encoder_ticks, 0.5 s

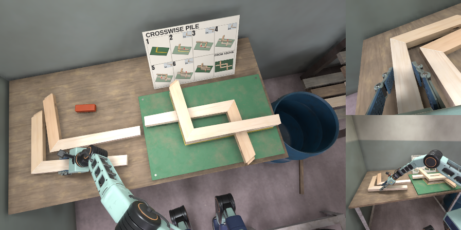R joints -45 59 -13 74 -93 -38 -106, 546 574 25, 12 73 -67, 98 -18 -2, 50. Torso joints 230. Base. Camera 343 104 1061, 28 -6 -96, -26 -97 -2
1533,2725,1897,2889,988,1610,837,50,230,0,0,2048

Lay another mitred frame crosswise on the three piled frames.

1529,2702,1892,2900,981,1610,841,40,231,0,0,2048
